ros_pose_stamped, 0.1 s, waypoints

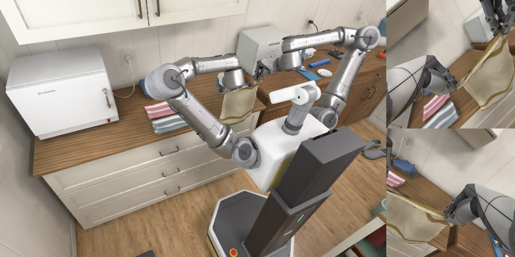R 436 -123 724, 25 0 -97, 97 0 25, 0, tips 17 39 136, 26 54 136, 7 55 136, -11 51 131. L 434 83 697, 25 -7 -97, -93 25 -26, 0, tips 17 -44 135, 27 -58 136, 7 -57 137, -11 -52 132. Base. Camera -358 633 1375, 63 -31 -71, -42 -91 3
right_pose: {position: {x: 0.4357, y: -0.1231, z: 0.7241}, orientation: {x: 0.700, y: 0.703, z: 0.091, w: 0.090}}
right_gripper: {position: 0.0000}
right_thumb: {thumb_x: 0.0165, thumb_y: 0.0391, thumb_z: 0.1357}
right_index: {index_x: 0.0259, index_y: 0.0543, index_z: 0.1358}
right_middle: {middle_x: 0.0066, middle_y: 0.0548, middle_z: 0.1363}
right_ring: {ring_x: -0.0113, ring_y: 0.0509, ring_z: 0.1314}
left_pose: {position: {x: 0.4340, y: 0.0826, z: 0.6971}, orientation: {x: -0.604, y: 0.786, z: -0.105, w: 0.079}}
left_gripper: {position: 0.0000}
left_thumb: {thumb_x: 0.0174, thumb_y: -0.0441, thumb_z: 0.1351}
left_index: {index_x: 0.0266, index_y: -0.0576, index_z: 0.1365}
left_middle: {middle_x: 0.0070, middle_y: -0.0568, middle_z: 0.1368}
left_ring: {ring_x: -0.0112, ring_y: -0.0517, ring_z: 0.1317}
base: {forward: 0.0000, left: 0.0000, turn_left: 0.000}

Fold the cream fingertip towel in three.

right_pose: {position: {x: 0.4932, y: -0.1224, z: 0.6946}, orientation: {x: 0.697, y: 0.702, z: 0.104, w: 0.102}}
right_thumb: {thumb_x: 0.0191, thumb_y: 0.0586, thumb_z: 0.1288}
right_index: {index_x: 0.0228, index_y: 0.0444, index_z: 0.1325}
right_middle: {middle_x: 0.0059, middle_y: 0.0496, middle_z: 0.1335}
left_pose: {position: {x: 0.4866, y: 0.0836, z: 0.6675}, orientation: {x: -0.600, y: 0.786, z: -0.116, w: 0.088}}
left_gripper: {position: 0.0002}
left_thumb: {thumb_x: 0.0191, thumb_y: -0.0600, thumb_z: 0.1291}
left_index: {index_x: 0.0235, index_y: -0.0470, index_z: 0.1325}
left_middle: {middle_x: 0.0063, middle_y: -0.0489, middle_z: 0.1329}
base: {forward: 0.0000, left: 0.0001, turn_left: 0.000}
